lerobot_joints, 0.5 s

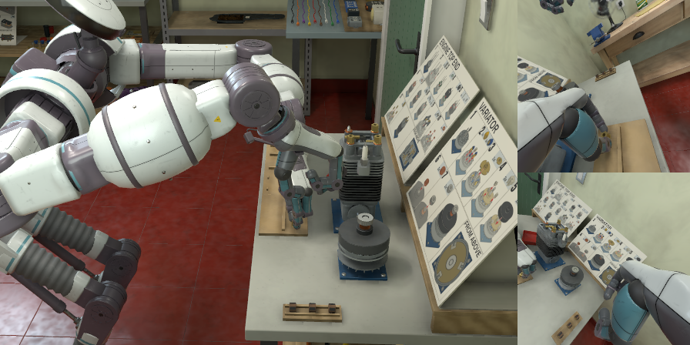R joints -4 103 61 94 104 -71 -3, 719 -525 287, 0 0 -100, 94 34 0, 9, tips 24 37 133, 26 79 135, 9 54 93. L joints 121 21 -87 102 75 -53 15, 694 -204 23, 2 -5 -100, -37 93 -5, 1, tips 22 -41 152, 24 -72 154, 9 -54 83. Torso joints 271. Base. Camera 686 -1513 896, -5 87 -49, 100 5 -1
{"right_j1.pos": -4.4, "right_j2.pos": 103.4, "right_j3.pos": 60.9, "right_j4.pos": 94.2, "right_j5.pos": 103.8, "right_j6.pos": -71.1, "right_j7.pos": -3.1, "right_grip.pos": 7, "right_thumb_x.pos": 24.0, "right_thumb_y.pos": 37.5, "right_thumb_z.pos": 133.0, "right_index_x.pos": 26.2, "right_index_y.pos": 78.8, "right_index_z.pos": 135.4, "right_middle_x.pos": 8.8, "right_middle_y.pos": 54.1, "right_middle_z.pos": 92.7, "left_j1.pos": 121.2, "left_j2.pos": 21.1, "left_j3.pos": -87.3, "left_j4.pos": 101.8, "left_j5.pos": 75.3, "left_j6.pos": -52.9, "left_j7.pos": 15.4, "left_grip.pos": 1, "left_thumb_x.pos": 21.9, "left_thumb_y.pos": -41.5, "left_thumb_z.pos": 152.3, "left_index_x.pos": 24.4, "left_index_y.pos": -71.9, "left_index_z.pos": 154.4, "left_middle_x.pos": 8.9, "left_middle_y.pos": -54.4, "left_middle_z.pos": 83.0, "t1.pos": 271.0, "forward.pos": 0.0, "left.pos": 0.0, "turn_left.pos": 0.0}

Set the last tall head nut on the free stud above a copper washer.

{"right_j1.pos": -4.5, "right_j2.pos": 103.4, "right_j3.pos": 60.8, "right_j4.pos": 94.2, "right_j5.pos": 103.8, "right_j6.pos": -71.0, "right_j7.pos": -3.1, "right_grip.pos": 8, "right_thumb_x.pos": 24.2, "right_thumb_y.pos": 37.5, "right_thumb_z.pos": 133.1, "right_index_x.pos": 25.8, "right_index_y.pos": 78.8, "right_index_z.pos": 135.3, "right_middle_x.pos": 8.8, "right_middle_y.pos": 54.2, "right_middle_z.pos": 92.3, "left_j1.pos": 126.7, "left_j2.pos": 20.7, "left_j3.pos": -85.8, "left_j4.pos": 104.7, "left_j5.pos": 70.5, "left_j6.pos": -59.2, "left_j7.pos": 33.3, "left_grip.pos": 0, "left_thumb_x.pos": 22.5, "left_thumb_y.pos": -50.6, "left_thumb_z.pos": 150.0, "left_index_x.pos": 26.1, "left_index_y.pos": -62.1, "left_index_z.pos": 151.4, "left_middle_x.pos": 8.9, "left_middle_y.pos": -55.5, "left_middle_z.pos": 78.9, "t1.pos": 272.2, "forward.pos": 0.0, "left.pos": 0.0, "turn_left.pos": 0.0}
